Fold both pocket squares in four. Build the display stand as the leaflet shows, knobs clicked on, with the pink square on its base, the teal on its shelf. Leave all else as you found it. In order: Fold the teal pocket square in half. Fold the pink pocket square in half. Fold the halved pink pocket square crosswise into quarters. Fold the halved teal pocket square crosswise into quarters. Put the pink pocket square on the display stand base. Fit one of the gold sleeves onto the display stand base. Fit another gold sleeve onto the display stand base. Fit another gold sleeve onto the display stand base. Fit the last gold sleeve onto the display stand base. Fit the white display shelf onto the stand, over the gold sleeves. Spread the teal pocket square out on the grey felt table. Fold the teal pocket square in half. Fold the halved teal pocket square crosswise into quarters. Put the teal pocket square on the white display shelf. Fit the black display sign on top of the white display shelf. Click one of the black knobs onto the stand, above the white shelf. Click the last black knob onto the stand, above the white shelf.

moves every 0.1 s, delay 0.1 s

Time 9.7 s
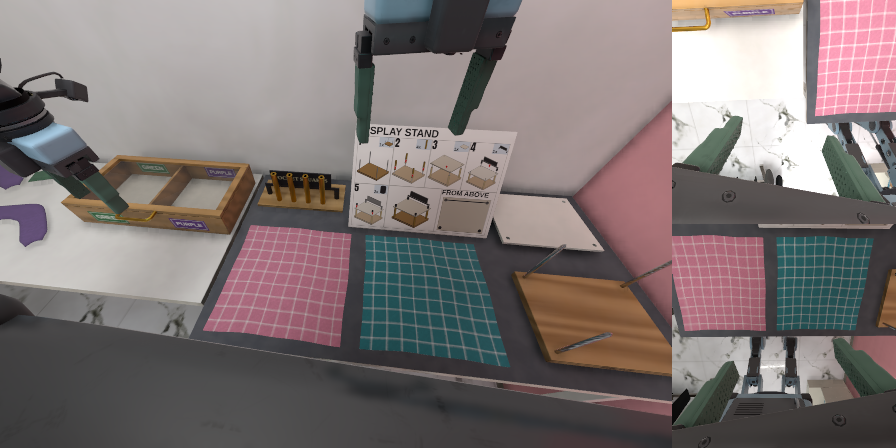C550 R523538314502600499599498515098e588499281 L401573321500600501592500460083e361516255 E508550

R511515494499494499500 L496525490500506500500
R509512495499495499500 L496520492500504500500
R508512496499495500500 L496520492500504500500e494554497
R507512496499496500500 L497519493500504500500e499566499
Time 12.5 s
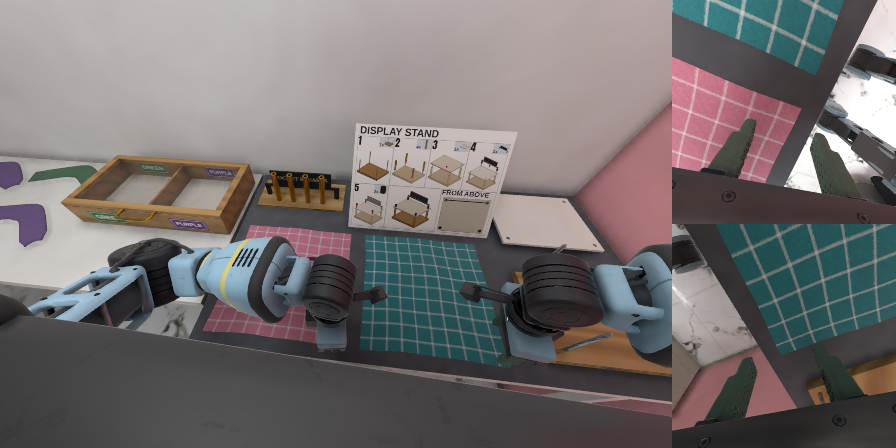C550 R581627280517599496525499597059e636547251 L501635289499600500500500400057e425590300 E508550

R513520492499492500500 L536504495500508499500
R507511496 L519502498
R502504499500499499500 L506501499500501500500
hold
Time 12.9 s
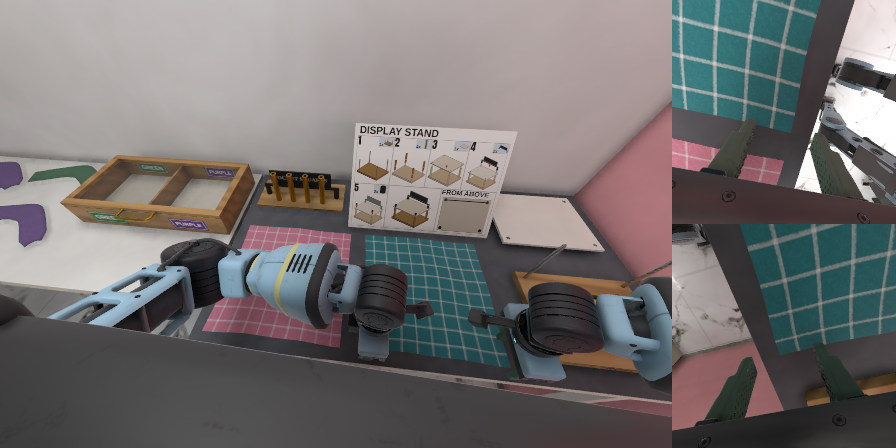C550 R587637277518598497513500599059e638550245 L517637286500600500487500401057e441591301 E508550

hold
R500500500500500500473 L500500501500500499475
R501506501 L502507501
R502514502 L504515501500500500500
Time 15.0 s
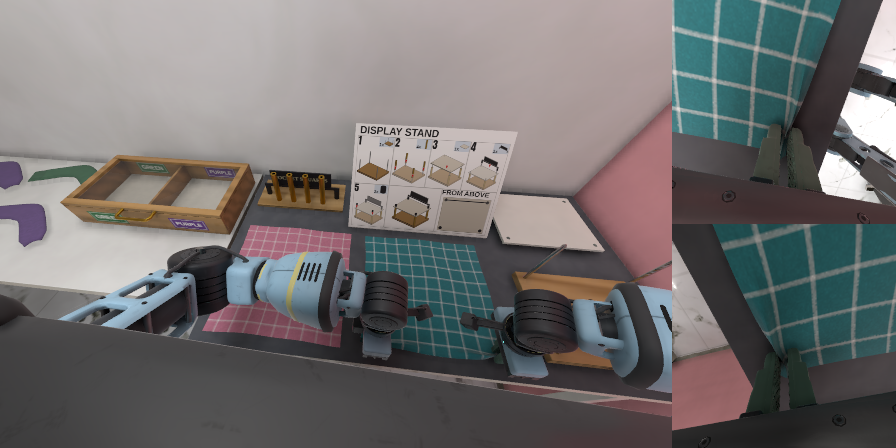C550 R588646279519598498513500599009e637554248 L520646289500600500487500401009e443594299 E508550

R501502505500500500495 L500503505
R501502506 L500503506500500500495
R501502505 L500502505
hold
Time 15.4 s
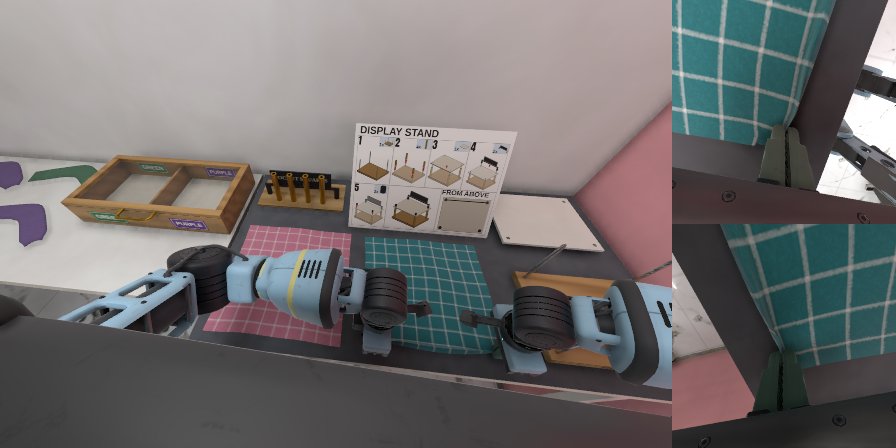C550 R589646281519598498513500599002e637554249 L520646290500600500487500401002e443593299 E508550

L500503502
hold
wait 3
R501494509 L500495509
R502485516501500501500 L501485517501500500500
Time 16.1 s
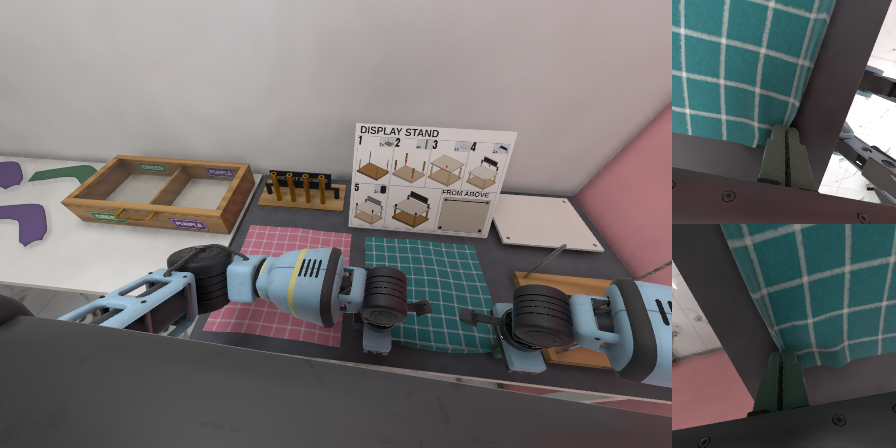C550 R589646281519598498513500599002e637554249 L520646290500600500487500401002e443593299 E508550

R502473523 L502473524501500499500
R503466528501500501500 L502466528501500499500
R503463530501500502500 L503463531501500499500
R503464532502500502500 L503464532502500499500
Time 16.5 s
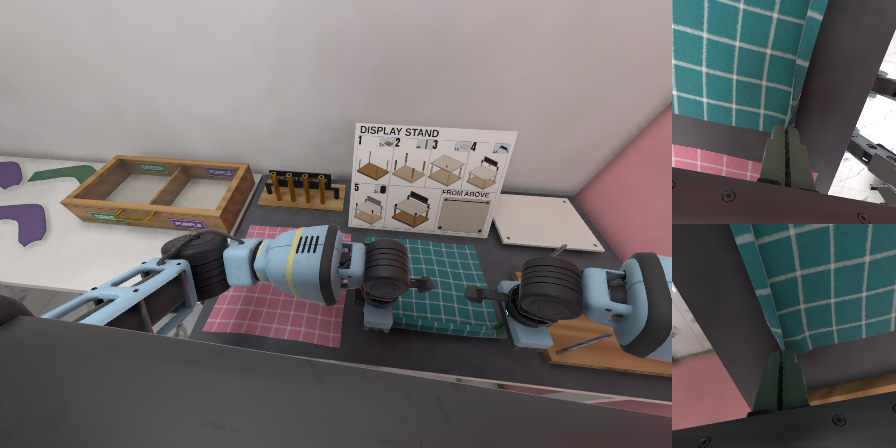C550 R589635291517599499513498599002e637550250 L521635300501600501487501401002e443587303 E508550

R503469536502500502500e496483510 L504469536502500499500
R503476540502500503500 L504476541502500498500
R503489544503500504500 L504489545503500498500
R504501546504500504500 L504502547503500498500
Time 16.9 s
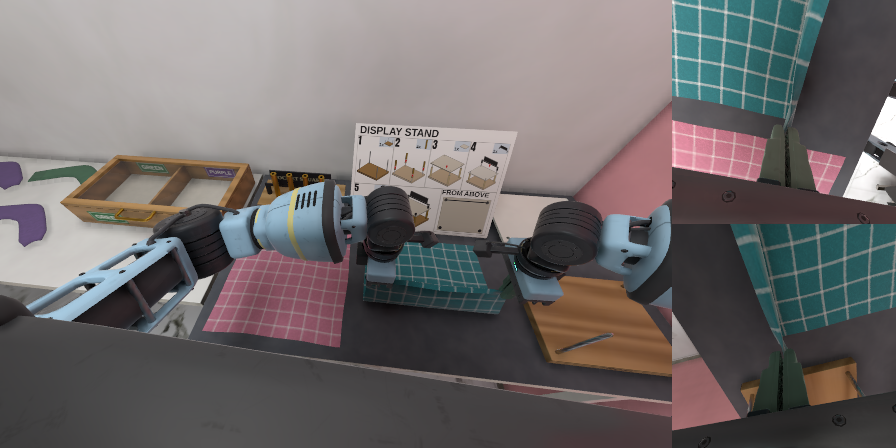C550 R591621307513599502513496599002e635543254 L522621316503600504487504401002e444578308 E508550

R504513546504500504500 L505513546503500497500
R504521544504500504500 L505521544504500497500
R504527541504500503500 L504526542504500497500
R504530540504500503500e483514520 L504529540504500498500
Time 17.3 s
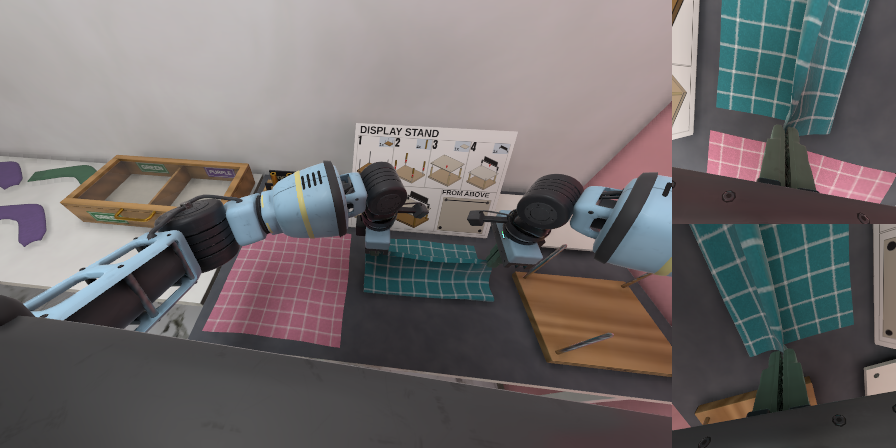C550 R593626327507599507513492599002e630546262 L524625336506600508487508401002e447576309 E508550

R503533537504500503500e481516521 L504533537503500498500
R503534533504500503500e480520519 L504534533503500498500
R503530523 L503529525
R502520516502500501500 L503520517502500499500
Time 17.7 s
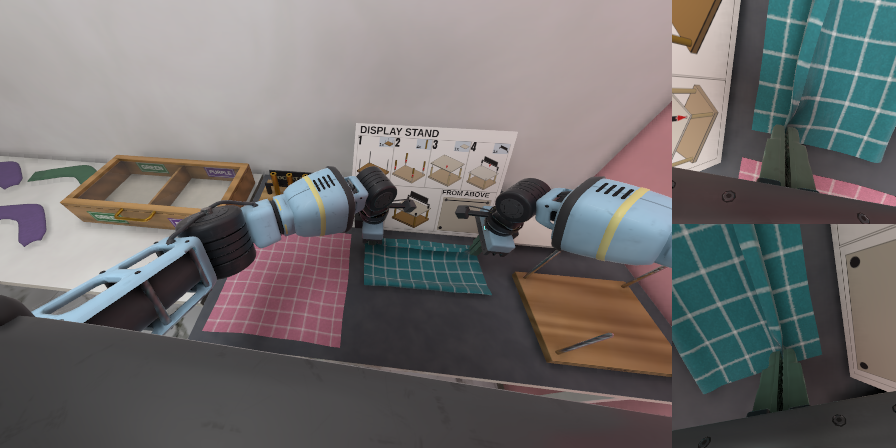C550 R595639343503599512514488598002e621554272 L526639352509599511487512402002e454577306 E508550

R501512507 L501512507
hold
hold
hold
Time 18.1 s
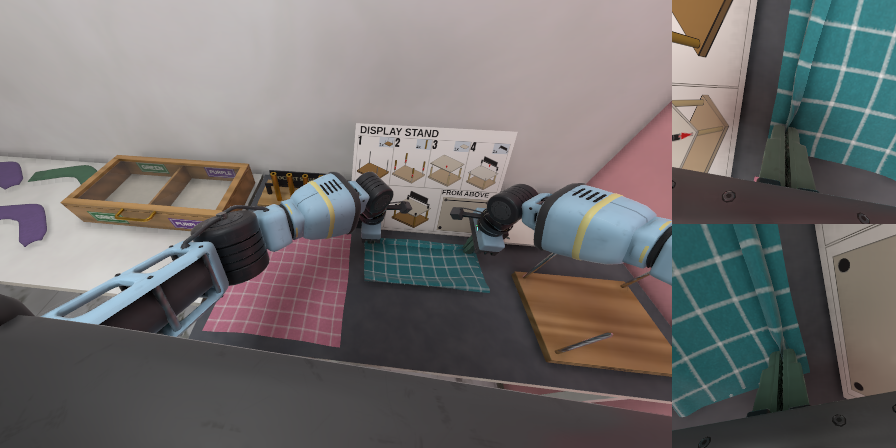C550 R595645348502599514514486598002e618558274 L526644357510599512487514402002e459578305 E508550

hold
hold
R500500500500500500514 L500500500500500500514
hold
hold
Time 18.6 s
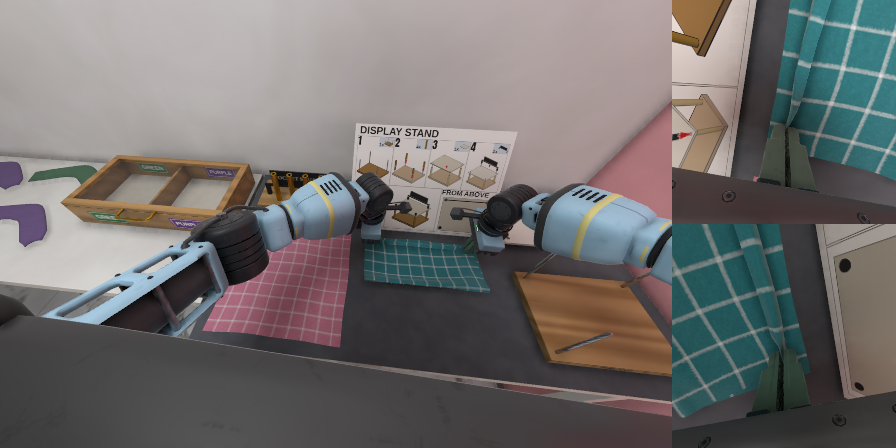C550 R595645348502599514514486598009e618558274 L526645357510599512487514402006e459578305 E508550

hold
R501500502502500500500 L501500502502500500500
R501499505505500499500 L501500505506500499500
R501499507508500499500 L501499507508500499500
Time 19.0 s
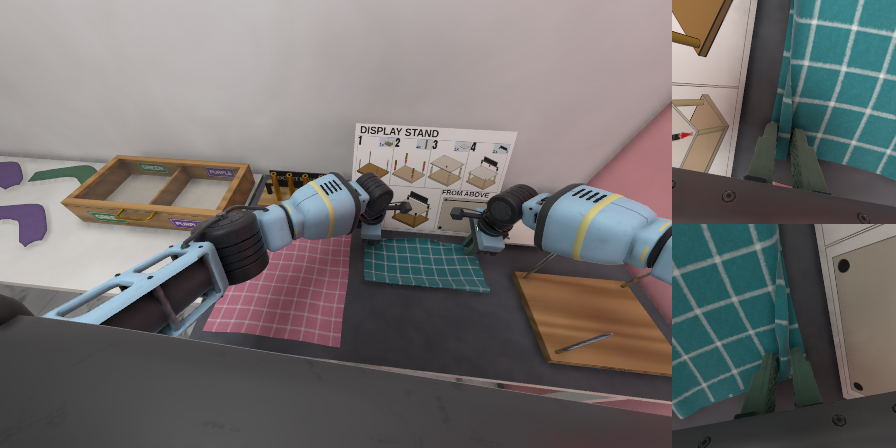C550 R595645348502599515514485598016e618558274 L527644357510599514487515402016e459578305 E508550

R501498509510500499500 L501499508509500499500
R502498509511500499500 L501498509511500498500
R501498510511500498500 L501498509511500498500e490500503
R501498510511500498500 L501498510511500499500
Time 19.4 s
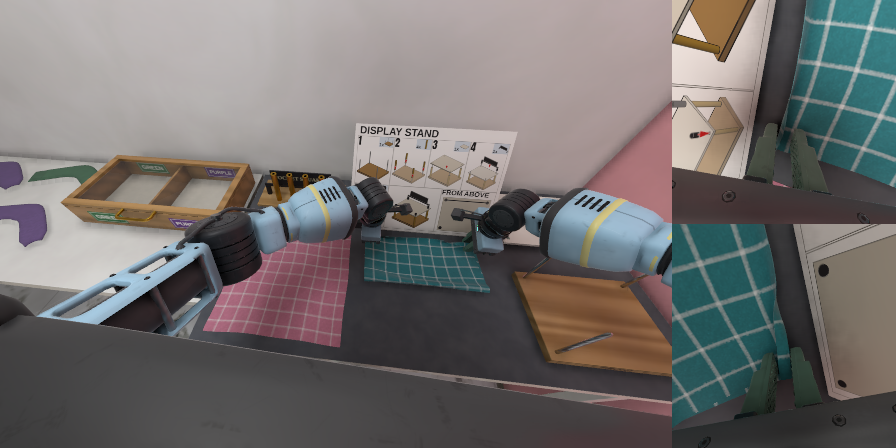C550 R596644351503596528513471595016e620558272 L527644361512595527488529405016e455579305 E508550

R501497510511500499500 L502497510511500499500
R502491505508500499500 L501491504508500499500
R500478497504500499500 L499479497
R491470488500500500503e511482492 L490471488500500500504
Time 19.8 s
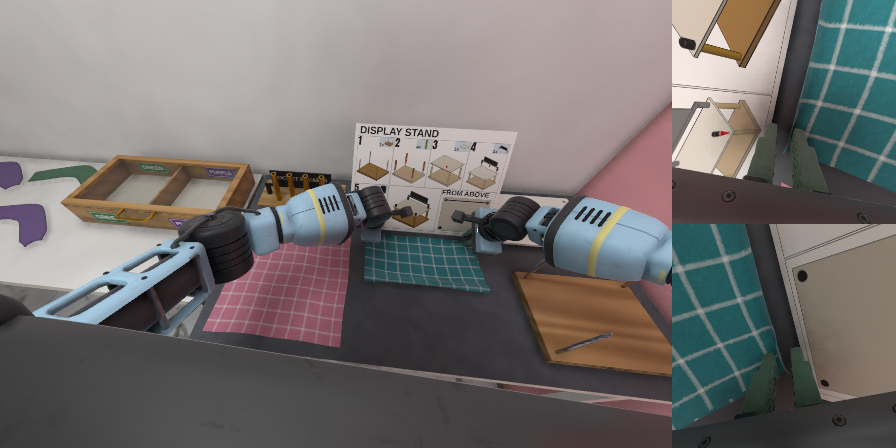C550 R596642355505591542512457590016e622558269 L528642364514590541488543410016e452579306 E508550

R477473478497500500500e508482494 L477473477497500501500
R464483471495500500505e503489499 L463483471495500502505
R456493469494500501500e497496504 L455494469494500502500
R453503469493500501505e491501510 L451504467493500502504
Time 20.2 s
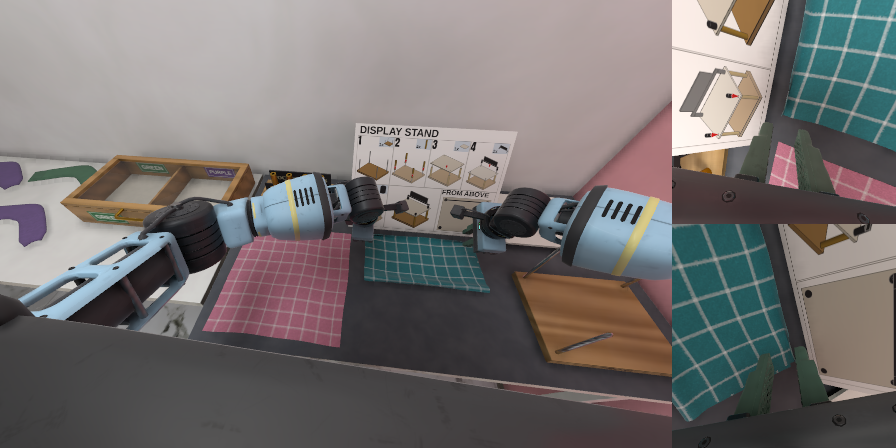C550 R587631346505592540512460591023e626551267 L519630356513591539488541410024e438576309 E508550

R452504469494500501500e487502514 L451504468493500502500
R451505469493499501504 L451505468493499502505
R451504469493499501500 L450505467493499502500
R452503469494500501505 L451504468493500502504
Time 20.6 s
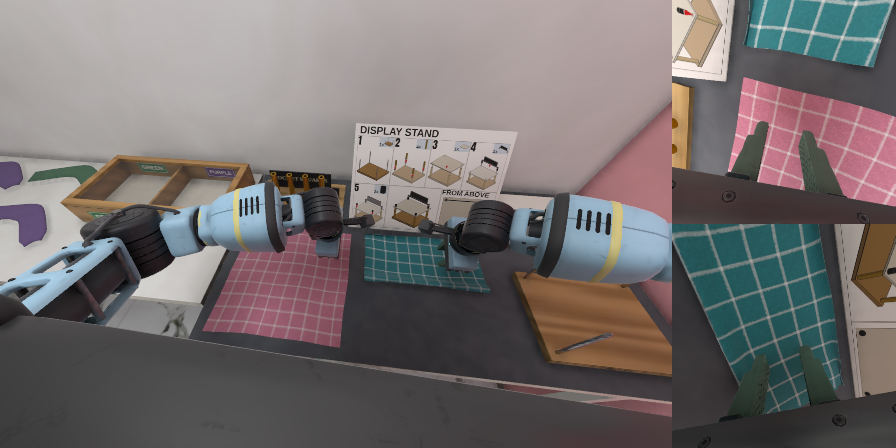C550 R566632332504595531512469594032e621552272 L497632342510595531488532406033e416578305 E508550

R452504468493500501500 L451505468493500503500
R451504468493499501505 L451505467493500503505e457492481
R451503469493499501500 L450505467492499502500
R452503469493500501504e467508520 L450504468492499502504
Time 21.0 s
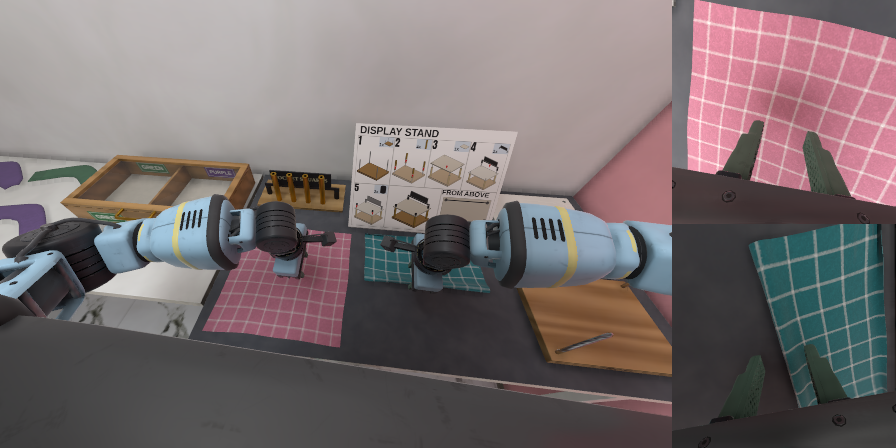C550 R544634319502598521512479597042e611556280 L476634328507597522487523404042e396576298 E508550

R452503468494500501500e465508519 L451504468493500502500
R452503468494500501505 L452504468494500502505
R451504468493500501500 L451504468493500503500
R452503469493499501504 L452503468493500502505
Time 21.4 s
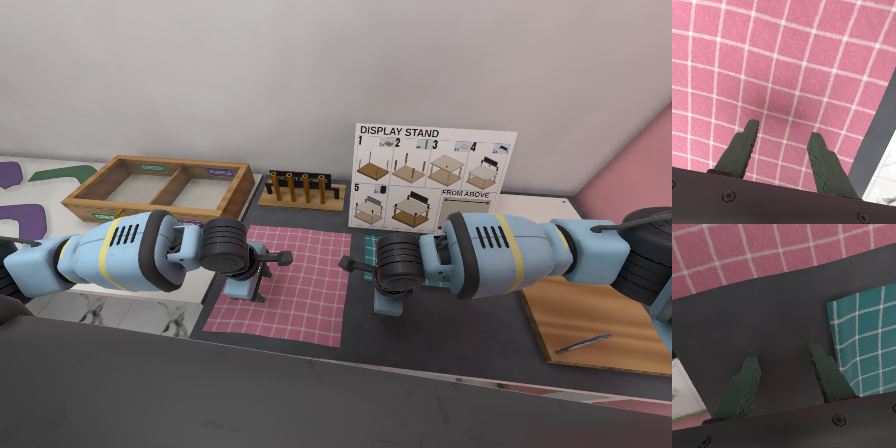C550 R523635305501599512512488599051e596560289 L454636314504599512487513402051e378571285 E508550

R452503469493499501500 L452503468494499502500
R458503472494500501500 L458503472494499502500
R467502478496500501500 L467502479495500502500
R480501487498500501500 L479501487
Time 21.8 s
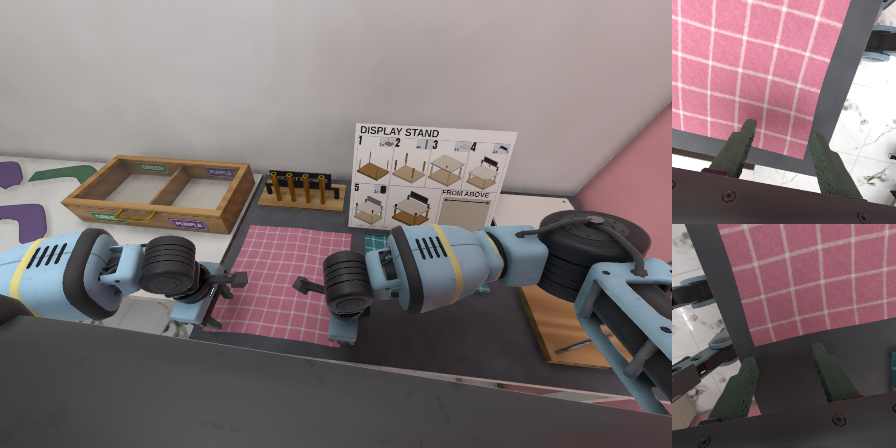C550 R503637291500600502512498599055e578567293 L434637300501600503488503401056e364562269 E508550

R492501495 L492501494
R499500500499500500503
hold
R500500500
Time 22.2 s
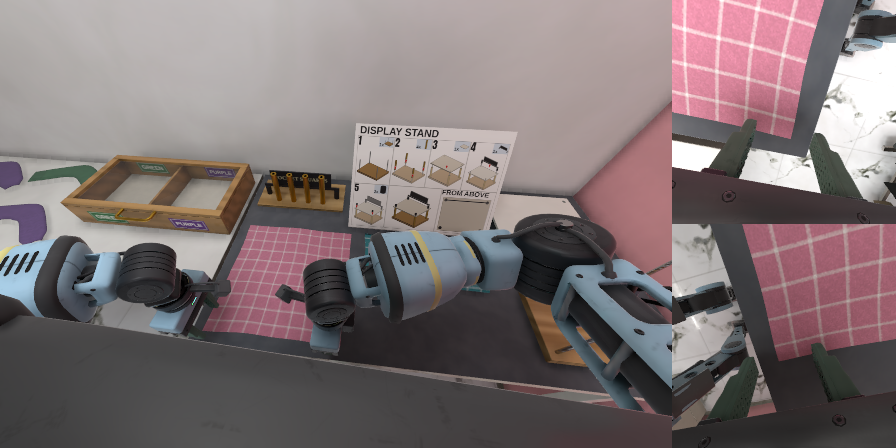C550 R497637288500600499512501599058e573569294 L428637297500600501487501401056e361559264 E508550

Re500496501
hold
hold
L500500500
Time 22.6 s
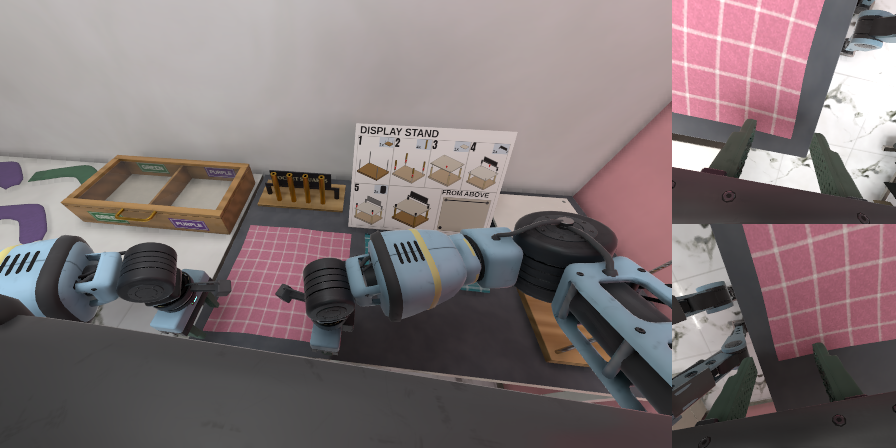C550 R497637288500600499512501599058e573568294 L428638297500600501487501401056e361559265 E508550

hold
R501505500500500500474 L499504500500500500476
R501513500 L499511500
R502518500 L500516500
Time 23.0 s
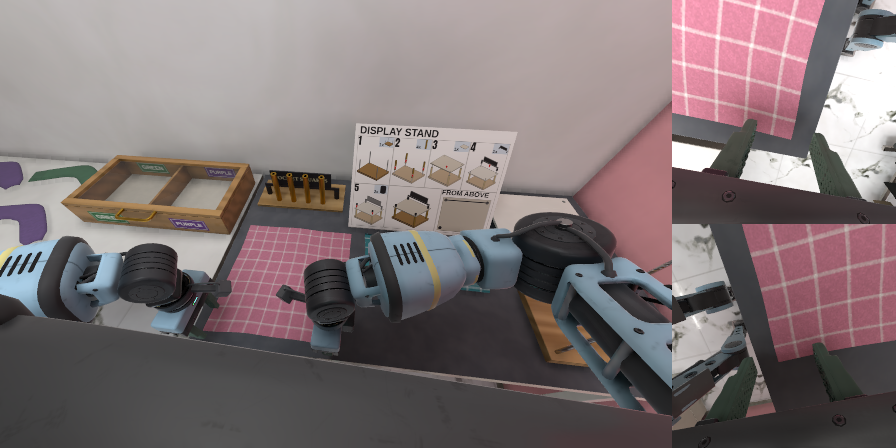C550 R498639288500600499512501599058e573568294 L428639297500600500487500401048e361560265 E508550

R502518500 L500515500
R501514500 L500512499
R500508500 L500509500
R500505499 L500506500
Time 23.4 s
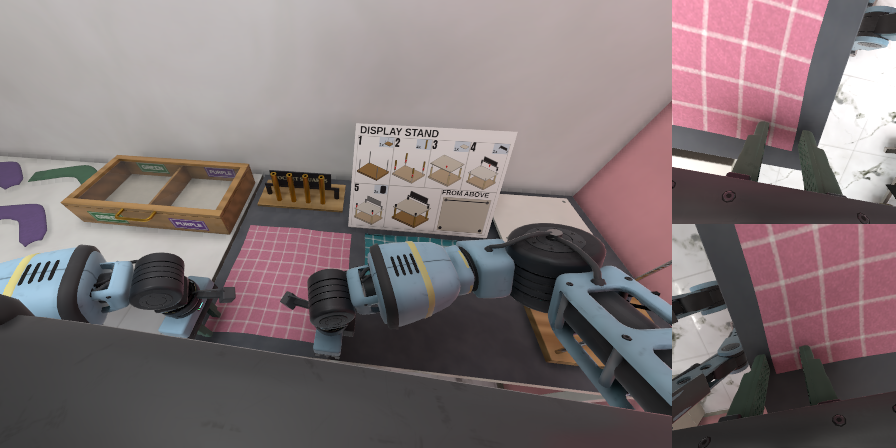C550 R498646288500600499512501599032e573572292 L428645297500600501487501401032e362562265 E508550

R500504499 L500504500
R500502500 L500503500
hold
hold
R500501500
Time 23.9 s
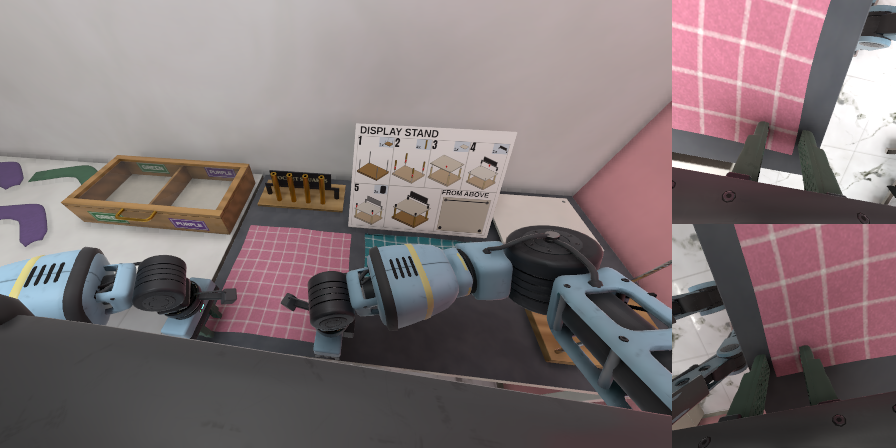C550 R498647288500600499512501599032e572573292 L428646297500600501487501401032e362563266 E508550

R500502500
hold
L500502500
R500503500
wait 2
R500502501500500500493 L500502501499500500493
R500502502 L500502502
R500502503499500500490 L500503503499500500488
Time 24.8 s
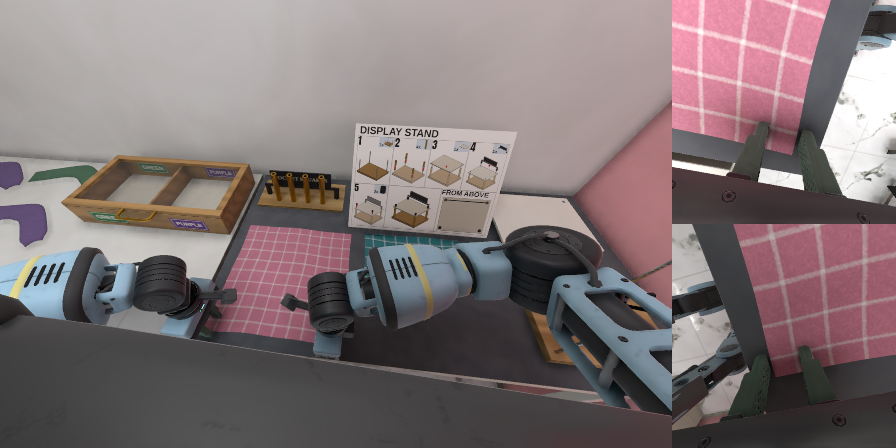C550 R498647288500600500512500599026e572573292 L428646297500600501488501401031e362563266 E508550

R501502504499500501490 L500502503
R501502503499500501495 L500502503500500500491
R501503504500500500500 L500502505500500499491
R501503505500500500496 L500502504499500499497
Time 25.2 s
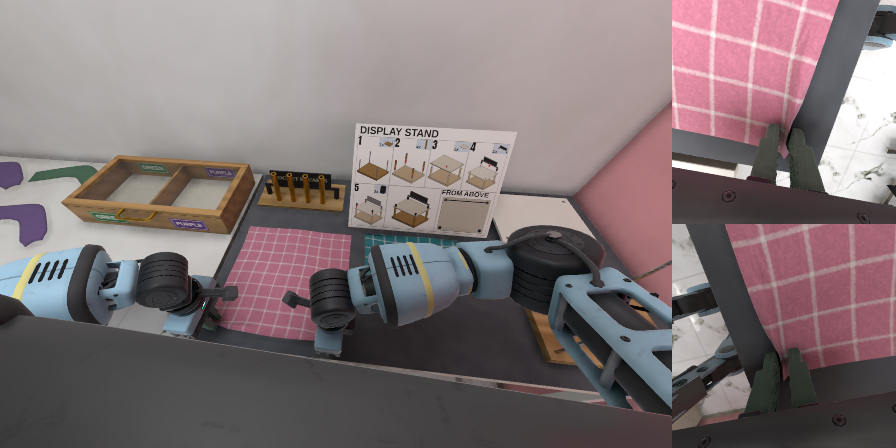C550 R498647290499600500512500599011e573573292 L428646299500600501487501401010e363564267 E508550

R501503506 L500503504
R501502505500500500495 L501503505500500500495
R501503505 L501502506
R501503505 L500502505
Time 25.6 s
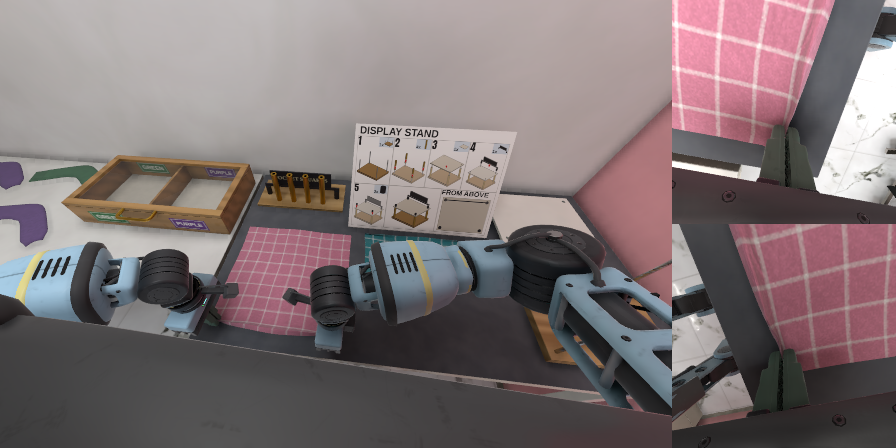C550 R498647291500600500512500599002e573573293 L428646300500600500487500401002e363564267 E508550

hold
hold
R500502502
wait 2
R501494508 L500494509
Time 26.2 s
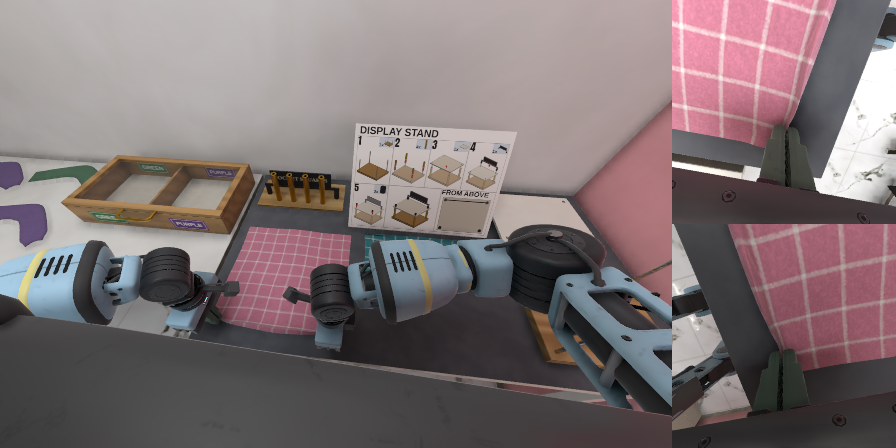C550 R498647292500600500512500599002e573573292 L428646300500600500487500401002e363564268 E508550

R502485516 L501485516501500500500
R502473524501500501500 L503473524
R503466528 L503466528501500500500
R503463531502500500500 L503463531502500500500
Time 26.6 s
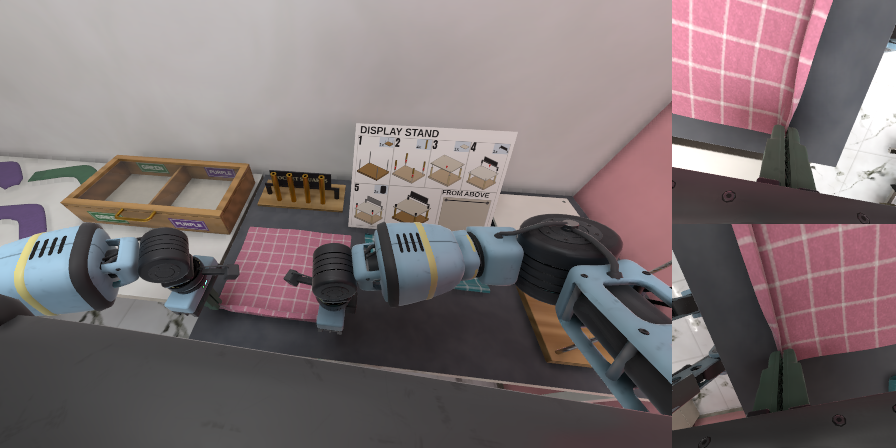C550 R499638299499600501512499599002e574569293 L429637308500600501487501401002e364563269 E508550

R503464532502500500500 L502465533
R503469536502500501500 L502469537502500500500
R503476541502500502500e500482504 L503476541
R504489545503500501500 L504489545503500500500
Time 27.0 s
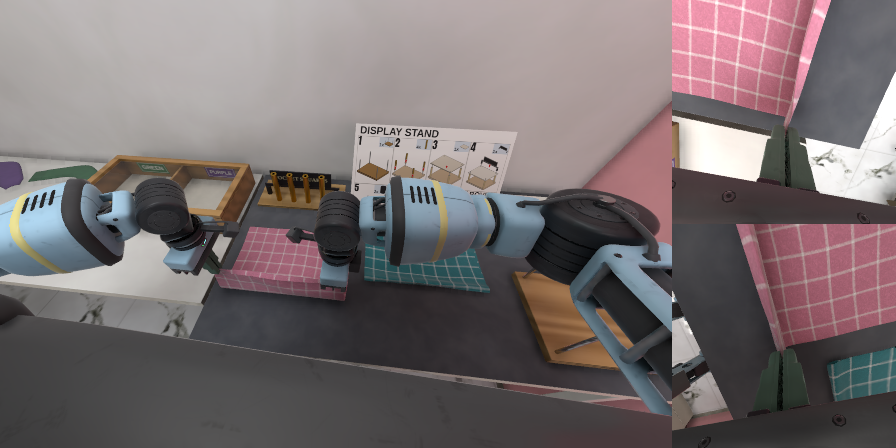C550 R501624315498600504512497599002e576559295 L430623323501600504487504401002e367560275 E508550

R504501546504500501500 L504502547504500500500
R503513545504500502500 L504513546504500500500e518507521
R504522544504500502500 L504521544504499499500
R504527541504500502500 L503526542504499500500
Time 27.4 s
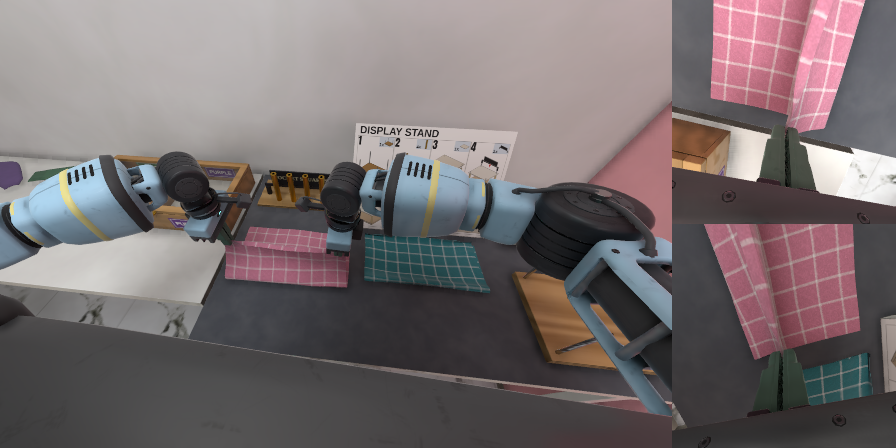C550 R502625335496600508512492599002e573558296 L432624343501600508488508401002e374562285 E508550

R503530539 L503530540504500500500
R503533537503500501500 L503533537
R503535533504500501500 L503534533503500500500
R503530524 L502529525
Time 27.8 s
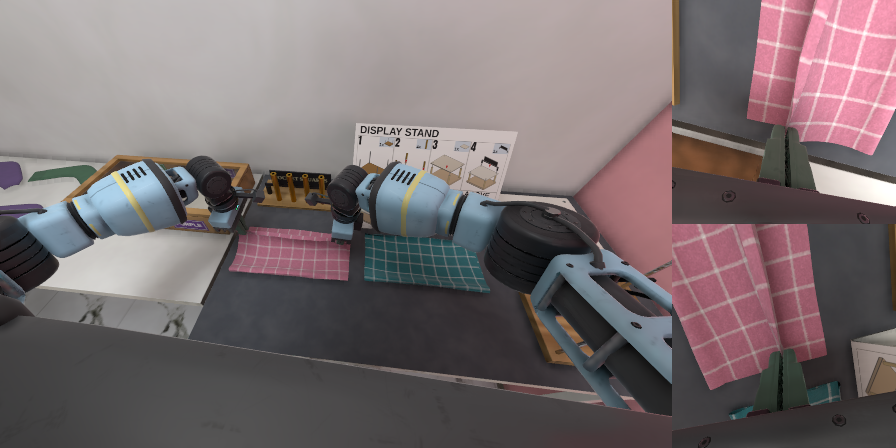C550 R504638352494599512512488599002e565565295 L434637360502599511488512401002e384569292 E508550

R502521516 L501521516502500500500
R500511508 L501511508
L500504502
R501504499
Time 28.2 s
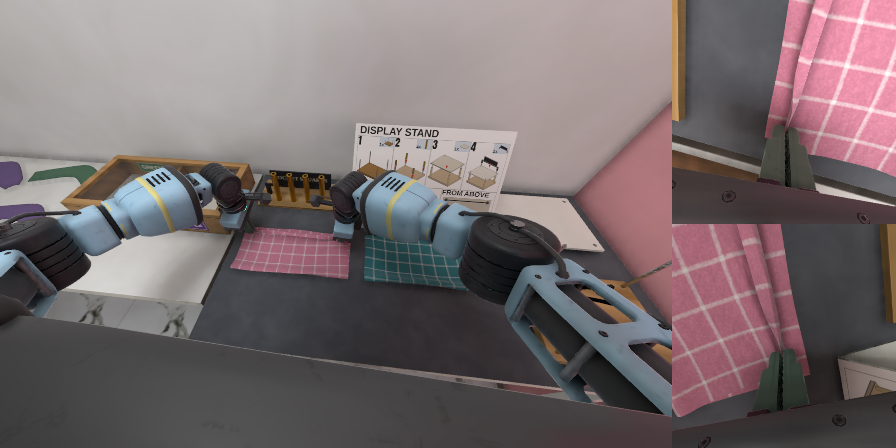C550 R505644358493599515512486598002e557570294 L435644367502599514488514402002e391573296 E508550

R501504499500500500500
hold
hold
R501502499
R501501500500501500514 L500500501500500500514
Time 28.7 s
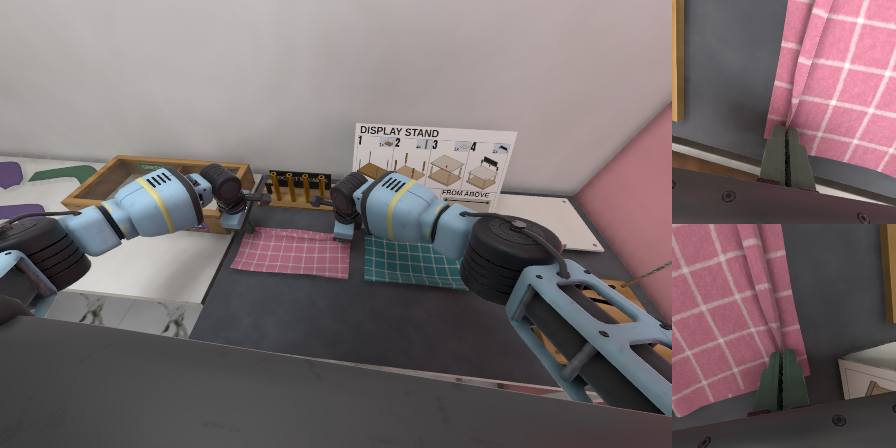C550 R505644358493599515512486598002e557570294 L434645366502599514488514402002e391573296 E508550

R501501500
L500500500
hold
R500499500 L500500500501500500500
